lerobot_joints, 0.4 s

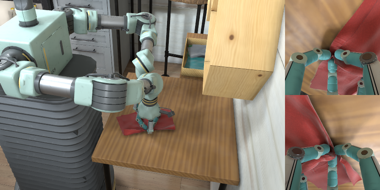R joints 97 12 -118 95 -104 71 9, 474 -19 12, -2 4 -100, -63 -78 -2, 8, tips 0 -14 143, 10 6 142, -10 5 142. L joints 83 28 -99 112 -130 94 52, 432 83 13, 2 -3 -100, 99 -10 2, 9, tips 0 13 143, 10 -6 142, -10 -6 142. Torso joints 262. Base. Camera 621 -846 846, -16 77 -62, 98 21 0
{"right_j1.pos": 96.6, "right_j2.pos": 12.5, "right_j3.pos": -118.1, "right_j4.pos": 95.3, "right_j5.pos": -103.7, "right_j6.pos": 71.2, "right_j7.pos": 8.7, "right_grip.pos": 6, "right_thumb_x.pos": 0.0, "right_thumb_y.pos": -14.5, "right_thumb_z.pos": 143.3, "right_index_x.pos": 9.5, "right_index_y.pos": 5.7, "right_index_z.pos": 142.2, "right_middle_x.pos": -9.6, "right_middle_y.pos": 5.4, "right_middle_z.pos": 142.5, "left_j1.pos": 83.1, "left_j2.pos": 27.8, "left_j3.pos": -99.4, "left_j4.pos": 112.3, "left_j5.pos": -130.0, "left_j6.pos": 94.1, "left_j7.pos": 52.1, "left_grip.pos": 6, "left_thumb_x.pos": 0.0, "left_thumb_y.pos": 13.4, "left_thumb_z.pos": 143.1, "left_index_x.pos": 10.3, "left_index_y.pos": -6.2, "left_index_z.pos": 142.0, "left_middle_x.pos": -9.9, "left_middle_y.pos": -5.6, "left_middle_z.pos": 142.1, "t1.pos": 262.0, "forward.pos": 0.0, "left.pos": 0.0, "turn_left.pos": 0.0}

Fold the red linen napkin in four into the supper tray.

{"right_j1.pos": 96.0, "right_j2.pos": 13.1, "right_j3.pos": -117.4, "right_j4.pos": 95.2, "right_j5.pos": -103.2, "right_j6.pos": 70.5, "right_j7.pos": 8.1, "right_grip.pos": 0, "right_thumb_x.pos": 0.0, "right_thumb_y.pos": -11.5, "right_thumb_z.pos": 143.3, "right_index_x.pos": 6.2, "right_index_y.pos": 4.1, "right_index_z.pos": 142.3, "right_middle_x.pos": -6.1, "right_middle_y.pos": 4.2, "right_middle_z.pos": 142.4, "left_j1.pos": 82.4, "left_j2.pos": 28.5, "left_j3.pos": -98.6, "left_j4.pos": 112.5, "left_j5.pos": -130.1, "left_j6.pos": 92.9, "left_j7.pos": 52.2, "left_grip.pos": 2, "left_thumb_x.pos": 0.0, "left_thumb_y.pos": 10.7, "left_thumb_z.pos": 143.3, "left_index_x.pos": 7.7, "left_index_y.pos": -3.9, "left_index_z.pos": 142.2, "left_middle_x.pos": -7.1, "left_middle_y.pos": -4.3, "left_middle_z.pos": 142.3, "t1.pos": 262.0, "forward.pos": 0.0, "left.pos": -0.1, "turn_left.pos": 0.0}
